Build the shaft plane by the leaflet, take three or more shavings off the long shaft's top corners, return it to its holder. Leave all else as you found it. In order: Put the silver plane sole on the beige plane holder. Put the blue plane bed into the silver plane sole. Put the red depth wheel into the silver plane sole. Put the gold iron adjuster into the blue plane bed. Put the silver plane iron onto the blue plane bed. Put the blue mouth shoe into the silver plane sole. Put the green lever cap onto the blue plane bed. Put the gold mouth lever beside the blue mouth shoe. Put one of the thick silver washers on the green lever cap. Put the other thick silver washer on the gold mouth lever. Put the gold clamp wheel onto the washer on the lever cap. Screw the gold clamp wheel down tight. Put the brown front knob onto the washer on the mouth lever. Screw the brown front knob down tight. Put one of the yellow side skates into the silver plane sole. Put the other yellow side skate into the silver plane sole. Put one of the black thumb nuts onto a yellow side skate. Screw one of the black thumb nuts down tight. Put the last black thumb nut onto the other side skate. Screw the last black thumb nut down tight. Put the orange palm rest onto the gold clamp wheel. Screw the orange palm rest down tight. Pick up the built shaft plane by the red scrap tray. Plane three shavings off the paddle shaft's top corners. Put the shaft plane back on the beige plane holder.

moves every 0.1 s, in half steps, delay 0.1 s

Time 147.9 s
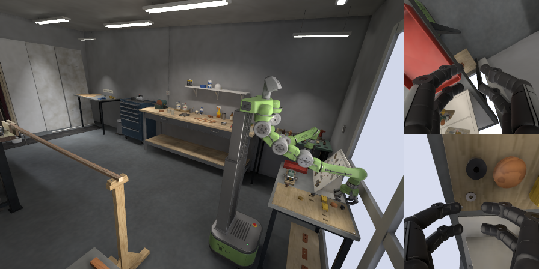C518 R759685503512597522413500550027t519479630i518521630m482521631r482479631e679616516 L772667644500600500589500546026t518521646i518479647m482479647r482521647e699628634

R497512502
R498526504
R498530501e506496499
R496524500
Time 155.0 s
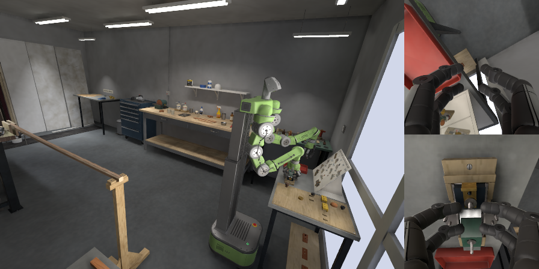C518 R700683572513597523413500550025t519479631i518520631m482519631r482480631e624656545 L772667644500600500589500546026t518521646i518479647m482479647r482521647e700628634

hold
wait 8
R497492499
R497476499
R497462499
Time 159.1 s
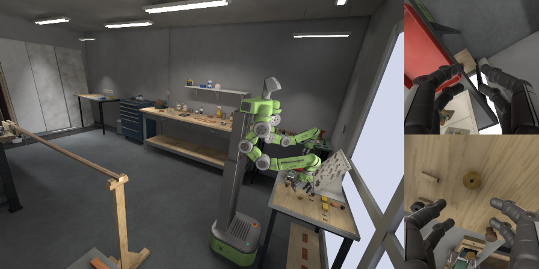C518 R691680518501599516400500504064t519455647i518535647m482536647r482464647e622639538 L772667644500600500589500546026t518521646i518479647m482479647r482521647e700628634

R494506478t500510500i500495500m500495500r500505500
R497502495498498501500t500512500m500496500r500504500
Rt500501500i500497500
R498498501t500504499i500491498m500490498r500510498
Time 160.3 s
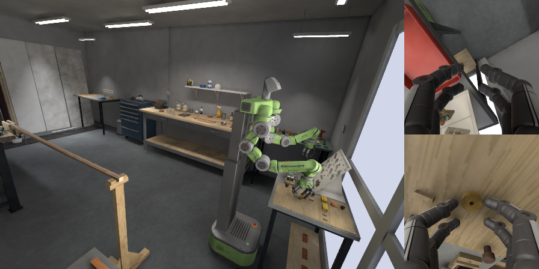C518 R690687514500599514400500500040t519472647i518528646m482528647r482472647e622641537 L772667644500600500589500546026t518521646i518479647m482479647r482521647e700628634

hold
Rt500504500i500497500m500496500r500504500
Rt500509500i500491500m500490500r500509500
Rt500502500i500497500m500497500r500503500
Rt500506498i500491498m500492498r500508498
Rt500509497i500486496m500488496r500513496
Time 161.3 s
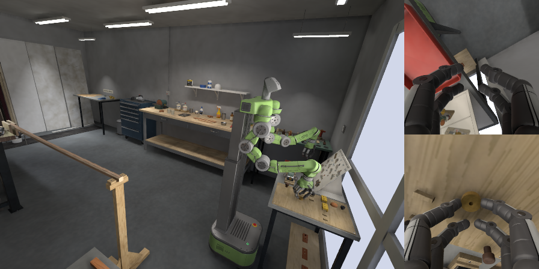C518 R690687514500599514400500499026t519479646i518521645m482510643r482490643e622641538 L772667644500600500589500546026t518521646i518479647m482479647r482521647e700628634

R504460532497472499500t500504499i500494499m500506502r500494502
R510464559495450496500t500504499m500505502r500495502
R514474577495434496500t500506498i500491498m500502501r500498501e499470514 Le502502499
R516482585494426497500t500507498i500490497m500498499r500502499
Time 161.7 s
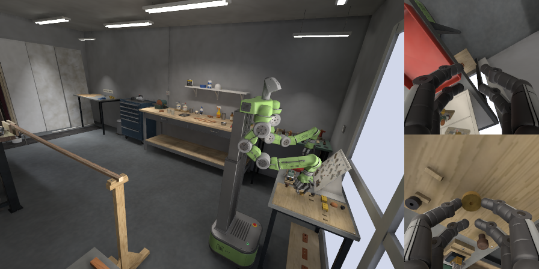C518 R692680521499599512402501479027t519479647i518522646m482513644r482487644e622636539 L772667644500600500589500546026t518521646i518479647m482479647r482521647e700628634

R517486587496424498500t500508498i500488497m500496499r500504499
R516488585497426499500t500509497i500487496m500496498r500504498
R516486585497426499500t500509497i500486496m500496499r500504499
R517484587497424499500e528492516
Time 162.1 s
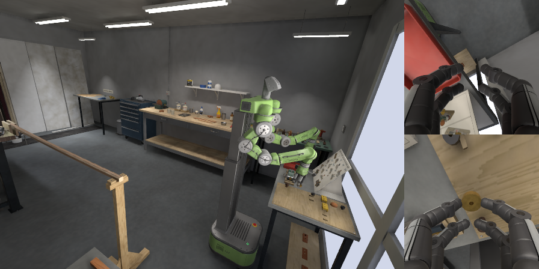C518 R696677540495600506429500430026t519479647i518521646m482510643r482489643e624631542 L772668644499600500589500546026t518521646i518479647m482479647r482521647e700628634

R517484587500424500500e534498520
R517486587501424502500
R515486586500424504500
R516484585500426504500
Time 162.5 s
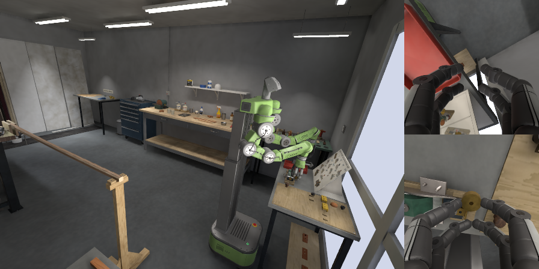C518 R700674559492600500480498402026t519479647i518521646m482508643r482492643e631628546 L772667644500600500589500546026t518521646i518479647m482479647r482521647e700628634

R516484585501426506500
R516486581501430506500
R512488565503442505500
R508490546505460504500
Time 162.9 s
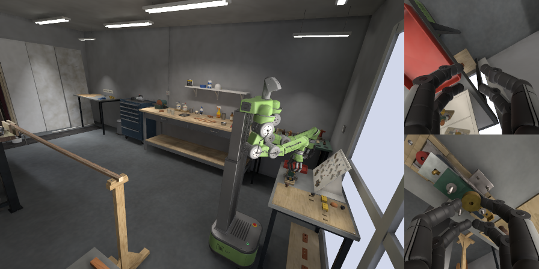C518 R704671577488599493535498406026t519479647i518521646m482508643r482492643e640621554 L772667644500600500589500546026t518521646i518479647m482479647r482521647e700628634

R503494521503480501500
hold
hold
hold
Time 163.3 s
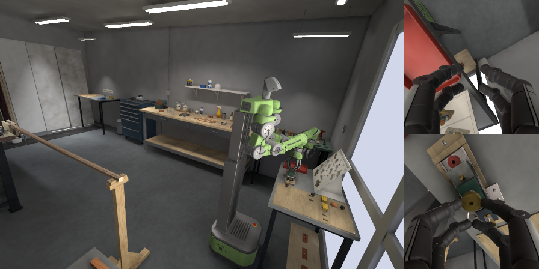C518 R705670584488599492552500415026t519479647i518521646m482508643r482492643e643618557 L773668644500600500589500546026t518521646i518479647m482479647r482521647e700628634

hold
R495506499
R495510499
R496512498
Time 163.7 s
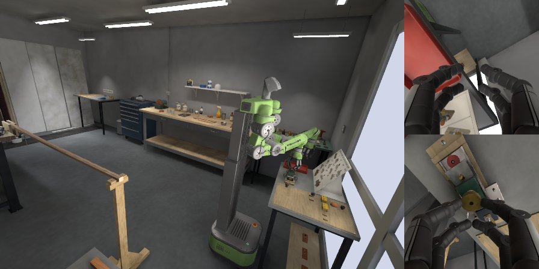C518 R705671583488599492552500415026t519479647i518521646m482508643r482492643e642619557 L772667644500600500589500546026t518521646i518479647m482479647r482521647e700628634

R496512498
R496516498
R497520499
R497512499
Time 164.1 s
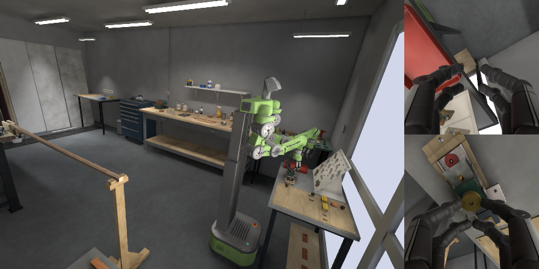C518 R705674583488599493552500415026t519479647i518521646m482508643r482492643e642621557 L772667644500600500589500546026t518521646i518479647m482479647r482521647e700628634

hold
hold
hold
R497504502500530500500i500489496m500501500r500499500
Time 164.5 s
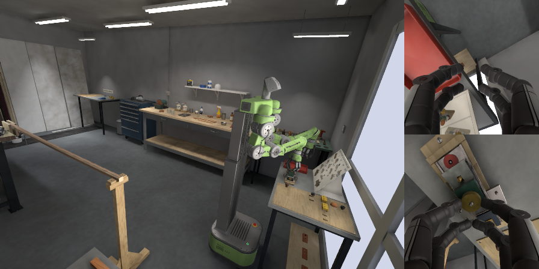C518 R705675583489599493552500415025t519479646i518520646m482508643r482492643e642622557 L772667644500600500589500546026t518521646i518479647m482479647r482521647e700628634

R495504507501562502500
R496504509499582503500t500508498i500490497m500502501r500498501e508510498
R497502511498592501500t500507498
R500502512500596500500i500491498m500502501r500498501
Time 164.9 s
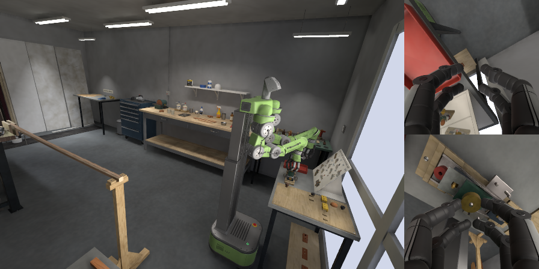C518 R705675585486599499507500400025t518479646i518520646m482509643r482491643e643624556 L772667644500600500589500546026t518521646i518479647m482479647r482521647e700628634

R501504511500598500500e499524494
R501502511501598502500e497522495 Le500498500
R503502510501596502500
R507502508500596500500
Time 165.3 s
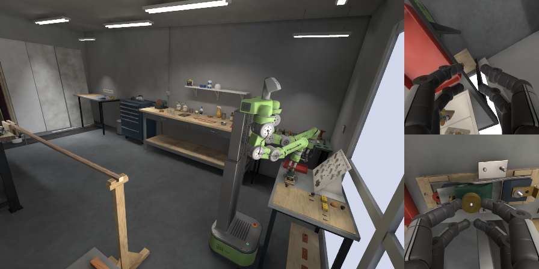C518 R706675588489599509439500421025t518479646i518520646m482510644r482490644e642629555 L772668644499600500589501546026t518521646i518479647m482479647r482521647e700628634

R507502505500596500500
R509502504500598500500
R510502501500598500500
R509502499502596499500
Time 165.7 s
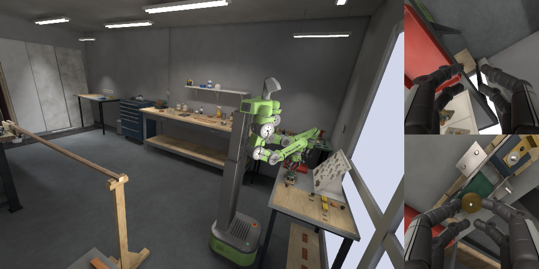C518 R708675590497599513402500481025t518480646i518521646m482510644r482489644e641636555 L772667644500600500589500546026t518521646i518479647m482479647r482521647e700628634

R510502497502596499500
R509502495500596500500
R508502493500598500500
R508502491500598500500
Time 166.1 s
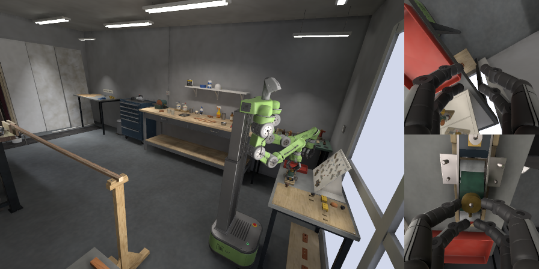C518 R711675589507599512414500551025t518480646i518521646m482510644r482489644e640642555 L772667644500600500589500546026t518521646i518479647m482479647r482521647e700628634

R506502490500596500500
R505502488500596500500
R502502487500598500500
R499502487500598500500
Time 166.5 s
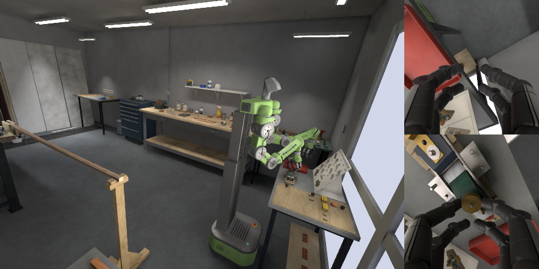C518 R713675587513599504469500595025t518480646i518521646m482510644r482489644e640646556 L772667644500600500589500546026t518521646i518479647m482479647r482521647e700628634

R498502485500596500500e500498504
R495502487500596500500
R493502488500596500500i499491498m500501500r500499500
R490502487499598498500i499491498
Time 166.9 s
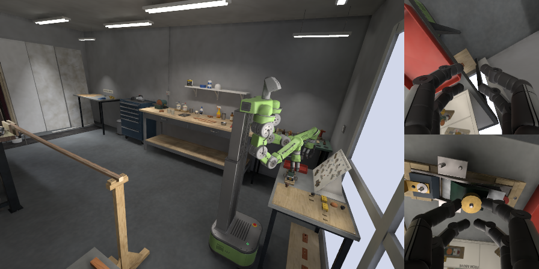C518 R713675584512599495540500592025t518480646i518521646m482510644r482489644e641646557 L772667644499600500589500546026t518521646i518479647m482479647r482521647e700628634

R489502488499598498500i499491498
R488502491500596500500i499491498
R486502492500596500500i498491498
R485502495500596500500i498491498
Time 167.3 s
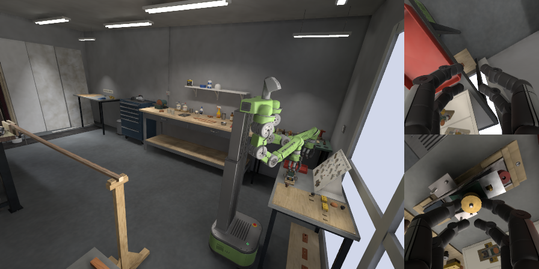C518 R711675582506599488591500542025t518479646i518520646m482511644r482489644e642643558 L772667644500600500589500546026t518521646i518479647m482479647r482521647e700628634

R485502497500596500500i498491498
R486502499500588500500i498491498
R488502500498574501500i498491497
R491502501498544501500i498491498
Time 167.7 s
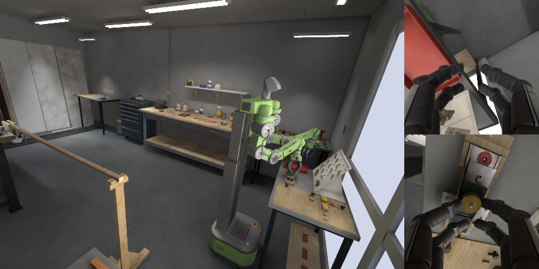C518 R708675582497599487597500476025t518479646i518520646m482511644r482489644e643636558 L772667644500600500589500546026t518521646i518479647m482479647r482521647e700628634

R495502499i498492498
Ri498492498
Ri498491498
Rt500505498i499494498
Rt500502500i499498500
Rt500499500i500501500
Rt500499500i500501500m500502500r500498500
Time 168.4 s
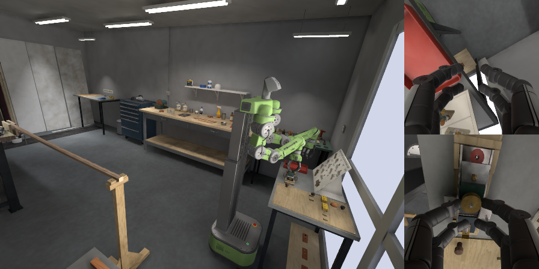C518 R707675582495599487593500464026t518479646i518521646m482511644r482489644e643634558 L772667644500600500589500546026t518521646i518479647m482479647r482521647e700628634

Rt500498500i500502500m500503500r500497500
Rt500498500i500502500m500504500r500496500
Rt500494500i500505500m500508501r500492501
Rt500496500i500504500m500510502r500490502
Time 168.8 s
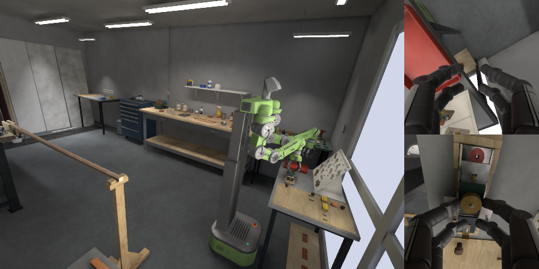C518 R707676581495599486593500464030t518477647i518523646m482514644r482486644e643635558 L773667644499600500589500546026t518521646i518479647m482479647r482521647e700628634

Rm500510502r500490502
Rm500507502r500493502
R497500499500494500500m500505501r500495501
R502500499502464499500
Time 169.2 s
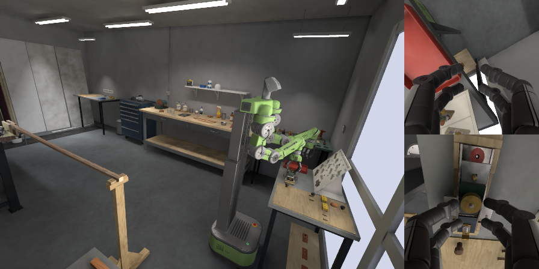C518 R707676581495599486593500464038t518473647i518527646m482524646r482476646e643635558 L772667644500600500589500546026t518521646i518479647m482479647r482521647e700628634

R506498499502430499500
R509498499500406500500
R512498500500394500500
R511500503500388500500
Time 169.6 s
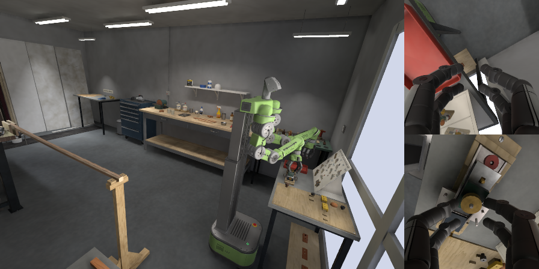C518 R709676581501599486599500510038t518473647i518527646m482527646r482473646e641635558 L772667644499600500589500546026t518521646i518479647m482479647r482521647e700628634

R510498506500386500500
R506500510500386500500
R505498513502388499500
R502498512502388499500
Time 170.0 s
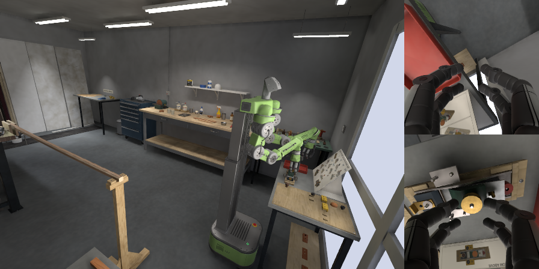C518 R712676583511599492557500582038t518473647i518527646m482527646r482473646e638636556 L772667644499600500589500546026t518521646i518479647m482479647r482521647e700628634

R500500512500386500500
R496500514499386498500
R492498514500388500500
R491498512500388500500
